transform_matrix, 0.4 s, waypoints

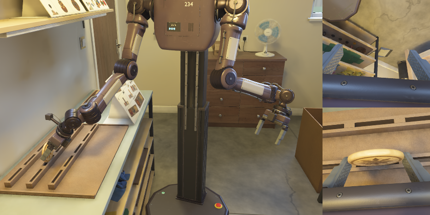R 544 -476 75, 17 -61 -77, -97 -26 0, 86. L 86 411 70, 35 -29 -89, 64 77 0, 110. Base. Camera 1356 375 696, -87 -34 -37, -36 93 -2
right matrix: 0.199 -0.966 0.167 0.544 -0.745 -0.260 -0.614 -0.476 0.637 -0.002 -0.771 0.075; gripper: 0.086
left matrix: -0.684 0.641 0.349 0.086 0.570 0.768 -0.293 0.411 -0.456 -0.002 -0.890 0.070; gripper: 0.110
base: 0.000 0.000 0.000

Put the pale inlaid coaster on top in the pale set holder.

right matrix: 0.198 -0.966 0.168 0.544 -0.744 -0.260 -0.616 -0.476 0.638 -0.004 -0.770 0.165; gripper: 0.077
left matrix: -0.683 0.641 0.350 0.086 0.570 0.768 -0.293 0.412 -0.456 0.000 -0.890 0.070
